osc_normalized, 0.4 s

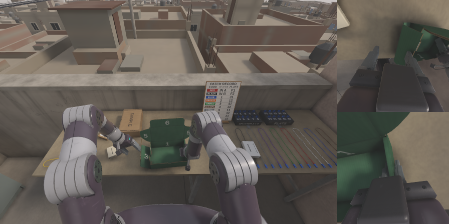R 504 -117 24, 54 4 -84, 8 -100 0, 14. L 464 208 104, 2 -38 -92, 7 -92 38, 75. Base. Camera 21 0 844, 72 -1 -69, -1 -100 0

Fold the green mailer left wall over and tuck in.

[0.001, -0.002, -0.001, 0.000, 0.000, 0.000, 0.80, 0.029, -0.400, -0.061, -0.026, -0.006, 0.008, -0.60, 0.000, 0.000, 0.000]
